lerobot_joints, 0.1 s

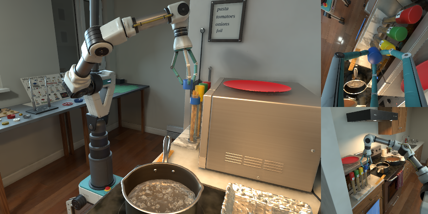R joints 137 21 -111 57 -62 97 -147, 658 -95 1226, 20 0 -98, 98 -2 20, 40, tips 0 -27 199, 23 13 199, -23 13 199. Torso joints 277. Base. Camera 949 -994 1384, -41 86 -29, 90 44 2
{"j1.pos": 136.8, "j2.pos": 20.9, "j3.pos": -111.1, "j4.pos": 56.8, "j5.pos": -62.3, "j6.pos": 97.0, "j7.pos": -146.6, "grip.pos": 23, "thumb_x.pos": 0.0, "thumb_y.pos": -26.6, "thumb_z.pos": 198.8, "index_x.pos": 22.6, "index_y.pos": 13.3, "index_z.pos": 199.1, "middle_x.pos": -22.9, "middle_y.pos": 13.2, "middle_z.pos": 198.7, "t1.pos": 277.3, "forward.pos": 0.0, "left.pos": 0.0, "turn_left.pos": 0.0}

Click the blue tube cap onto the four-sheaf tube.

{"j1.pos": 134.6, "j2.pos": 17.8, "j3.pos": -112.3, "j4.pos": 45.1, "j5.pos": -63.3, "j6.pos": 99.0, "j7.pos": -154.9, "grip.pos": 15, "thumb_x.pos": 0.0, "thumb_y.pos": -15.7, "thumb_z.pos": 196.1, "index_x.pos": 8.4, "index_y.pos": 4.6, "index_z.pos": 194.4, "middle_x.pos": -10.3, "middle_y.pos": 6.2, "middle_z.pos": 195.4, "t1.pos": 277.1, "forward.pos": 0.1, "left.pos": 0.0, "turn_left.pos": 0.0}
